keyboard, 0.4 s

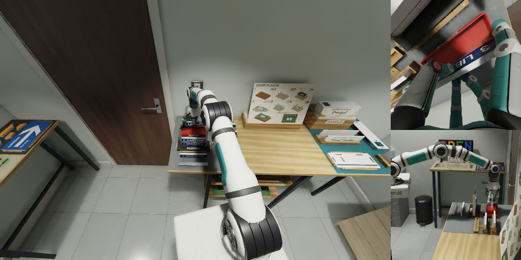R -9 759 775, 0 100 0, 2 0 100, 7, tips 0 -11 145, 89 -29 145, 6 10 145, -6 10 145, -91 -29 145. Camera 871, 0 74 68, 100 0 0

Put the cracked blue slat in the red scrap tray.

> f30 z12 ring -1 0 0 little 2 0 0
